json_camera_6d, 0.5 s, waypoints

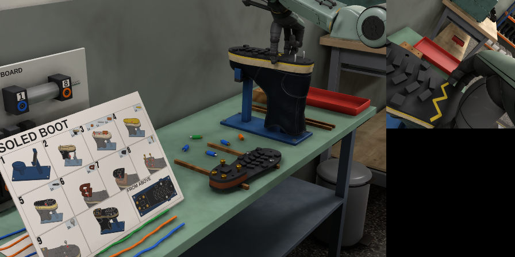R 282 -234 1633, -3 91 42, 62 -31 72, 78, tips 19 8 149, 31 106 150, 8 105 150, -14 49 76. Base. Camera 1453, 0 -93 -38
{"arm": {"position": [0.282, -0.234, 1.633], "rotation": [-0.784, -0.285, 0.551, 0.620, -0.311, 0.720], "gripper": 0.078, "thumb": [0.019, 0.008, 0.149], "index": [0.031, 0.106, 0.150], "middle": [0.008, 0.105, 0.150], "ring": [-0.014, 0.049, 0.076]}, "base": [0.000, 0.000, 0.000]}

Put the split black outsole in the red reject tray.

{"arm": {"position": [0.283, -0.252, 1.625], "rotation": [-0.784, -0.285, 0.551, 0.620, -0.312, 0.720], "gripper": 0.063, "thumb": [0.023, 0.056, 0.139], "index": [0.029, 0.080, 0.148], "middle": [0.007, 0.081, 0.146], "ring": [-0.014, 0.050, 0.070]}, "base": [0.000, 0.000, 0.000]}
